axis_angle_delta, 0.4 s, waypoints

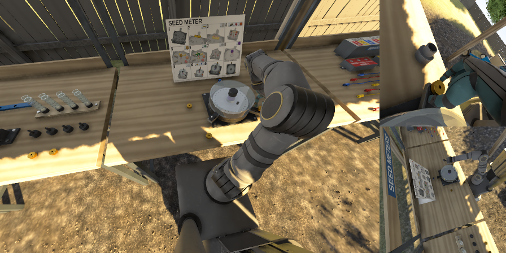R 330 -250 64, -2 -2 -100, -79 -61 3, 22, tips 13 16 104, 13 63 105, 5 37 62. Base. Head -10 58. Camera 7 146 519, 52 -9 -85, -17 -98 0

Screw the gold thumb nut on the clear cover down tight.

position: 0.0 0.0 0.0; rotation: 0.00 0.01 1.00 53.4; gripper: 2.1; thumb: 0.0 0.0 0.0; index: 0.0 0.1 0.0; middle: -0.1 0.0 0.0
base: 0.0 0.0 0.0
